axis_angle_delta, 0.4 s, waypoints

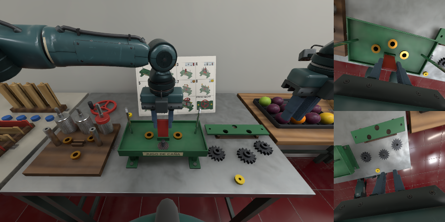R 384 -336 211, 0 0 -100, -1 -100 0, 21. L 420 14 145, -2 0 -100, 0 -100 0, 35. Base. Head 0 38. Camera 116 0 433, 79 0 -61, 0 -100 0

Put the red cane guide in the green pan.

right position: 0.0 0.0 0.0
left position: 0.0 0.0 -0.7; gripper: 0.0
base: 0.0 0.0 0.0
head: -0.1 0.0
